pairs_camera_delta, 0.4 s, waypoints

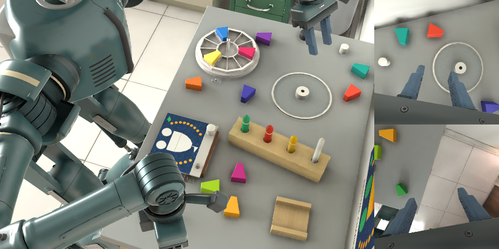R -29 198 925, 5 57 82, 22 79 -57, 72. L 326 -196 1287, 28 79 54, -75 54 -39, 42. Base. Camera 1830, -1 -58 -82

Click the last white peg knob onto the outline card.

R: position x=+0 y=+0 z=+0 | L: position x=+98 y=-32 z=+91 rotation rx=+0.1 ry=-10.8 rz=-15.8
